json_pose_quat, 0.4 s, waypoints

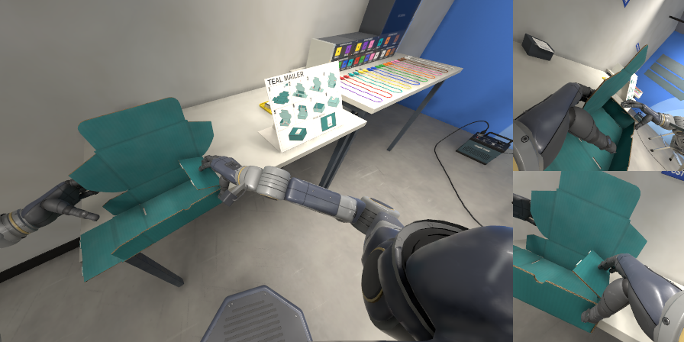R 476 34 865, 28 49 -83, 80 36 48, 96, tips 16 -10 123, 20 99 126, 4 107 125, -13 107 121, -28 104 102. L 451 305 920, -9 -97 -23, -98 12 -12, 96, tips 15 12 123, 21 -106 124, 4 -106 125, -13 -107 121, -28 -103 103. Base. Camera 108 -19 1295, 65 -17 -74, -25 -97 0
{"right": {"position": [0.476, 0.034, 0.865], "rotation": [0.004, -0.482, -0.825, -0.293], "gripper": 0.096, "thumb": [0.016, -0.010, 0.123], "index": [0.020, 0.099, 0.126], "middle": [0.004, 0.107, 0.125], "ring": [-0.013, 0.107, 0.121], "little": [-0.028, 0.104, 0.102]}, "left": {"position": [0.451, 0.305, 0.920], "rotation": [0.432, 0.491, -0.613, 0.444], "gripper": 0.096, "thumb": [0.015, 0.012, 0.123], "index": [0.021, -0.106, 0.124], "middle": [0.004, -0.106, 0.125], "ring": [-0.013, -0.107, 0.121], "little": [-0.028, -0.103, 0.103]}, "base": [0.000, 0.000, 0.000]}

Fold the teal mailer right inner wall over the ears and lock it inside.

{"right": {"position": [0.478, 0.044, 0.857], "rotation": [0.027, -0.471, -0.843, -0.259], "gripper": 0.094, "thumb": [0.015, -0.006, 0.124], "index": [0.020, 0.096, 0.127], "middle": [0.004, 0.106, 0.125], "ring": [-0.013, 0.108, 0.121], "little": [-0.028, 0.105, 0.102]}, "left": {"position": [0.442, 0.304, 0.920], "rotation": [0.424, 0.504, -0.601, 0.453], "index": [0.022, -0.107, 0.123], "middle": [0.004, -0.105, 0.125], "ring": [-0.013, -0.106, 0.121], "little": [-0.029, -0.105, 0.102]}}
